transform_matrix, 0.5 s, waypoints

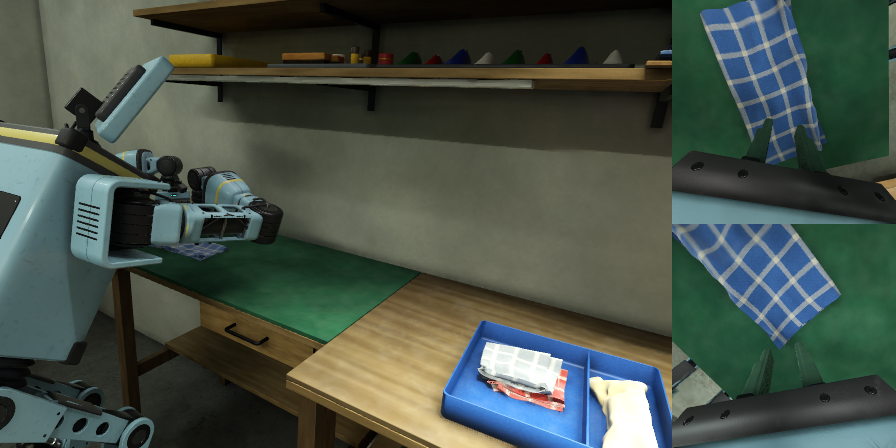R 478 -28 66, 6 10 -99, 89 -46 0, 31. L 523 161 73, -7 -12 -99, -88 48 0, 31. Base. Camera -477 -1053 513, 84 47 -27, 50 -86 5
right matrix: 0.462 0.885 0.057 0.478 0.880 -0.465 0.101 -0.028 0.115 0.004 -0.993 0.066; gripper: 0.031
left matrix: -0.476 -0.877 -0.071 0.523 -0.868 0.481 -0.122 0.161 0.141 0.004 -0.990 0.073; gripper: 0.031
base: 0.000 0.000 0.000

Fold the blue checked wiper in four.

right matrix: 0.877 0.476 0.064 0.470 0.474 -0.879 0.054 -0.024 0.082 -0.017 -0.996 0.056
left matrix: -0.890 -0.446 -0.093 0.562 -0.444 0.895 -0.035 0.063 0.099 0.010 -0.995 0.062
